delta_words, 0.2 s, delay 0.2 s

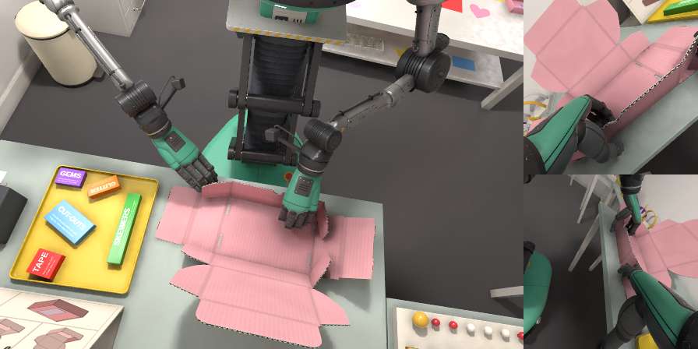R -111 753 370, 0 100 -1, 80 0 -60, 96, tips 15 -36 106, 21 130 107, 4 130 108, -12 131 104, -31 124 84. L 141 747 257, 0 100 -2, 29 2 96, 39, tips 15 -16 124, 20 -66 125, 4 -73 125, -13 -73 122, -28 -74 111. Base. Camera 1524, 9 90 42, 99 -10 0

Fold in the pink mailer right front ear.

R right 9 down 9 near 63 ccw 6 tipleft 1t500500500i500500500m500500500r499500500l500501499 L right 1 down 7 tipaway 1 open 32t500508500i501469500m500480500r500487500l500486498 B500500500
